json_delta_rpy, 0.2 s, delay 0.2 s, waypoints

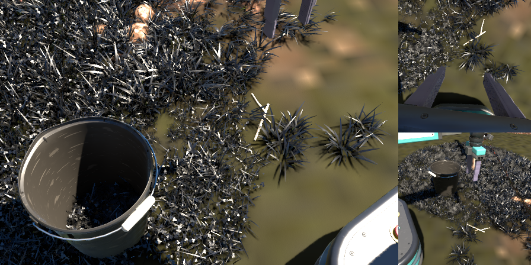R 638 -3 455, 0 0 -100, -10 -99 0, 76. Camera 182 540 1036, 47 -33 -82, -57 -82 0

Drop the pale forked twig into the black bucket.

{"arm": {"position": {"x": 23.0, "y": -18.5, "z": -136.1}, "rotation": {"roll": -0.2, "pitch": -0.2, "yaw": -20.6}, "grip": 0.33}}
